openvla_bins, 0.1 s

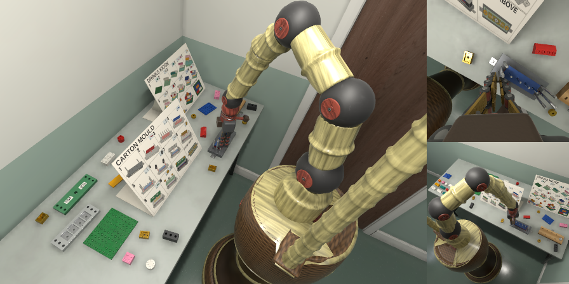R 46 5 1209, -11 65 75, -15 -76 63, 7. Base. Camera 993, 11 -65 -75

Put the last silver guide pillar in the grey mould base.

128 129 129 128 128 128 0 128 128 128
